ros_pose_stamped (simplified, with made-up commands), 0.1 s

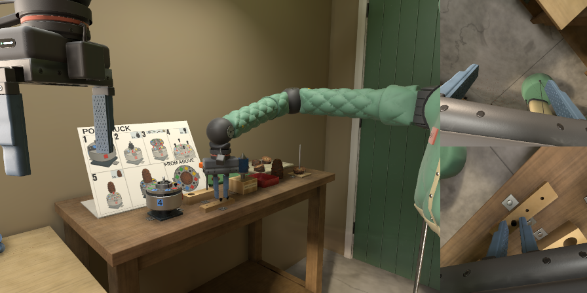R 729 -74 42, 0 0 -100, 86 51 0, 19. L 706 567 294, 0 0 -100, 0 -100 0, 110. Base. Camera 447 827 350, 30 -94 -16, -95 -30 -1
right_pose: {position: {x: 0.7291, y: -0.0744, z: 0.0422}, orientation: {x: -0.496, y: -0.868, z: 0.002, w: 0.000}}
right_gripper: {position: 0.0190}
left_pose: {position: {x: 0.7057, y: 0.5665, z: 0.2942}, orientation: {x: 1.000, y: 0.000, z: -0.001, w: 0.001}}
left_gripper: {position: 0.1100}
base: {forward: 0.0000, left: 0.0000, turn_left: 0.000}

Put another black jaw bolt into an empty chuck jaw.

right_pose: {position: {x: 0.7292, y: -0.0738, z: 0.0328}, orientation: {x: -0.496, y: -0.868, z: 0.002, w: 0.000}}
left_pose: {position: {x: 0.7055, y: 0.5665, z: 0.2943}, orientation: {x: 1.000, y: 0.000, z: -0.001, w: 0.001}}
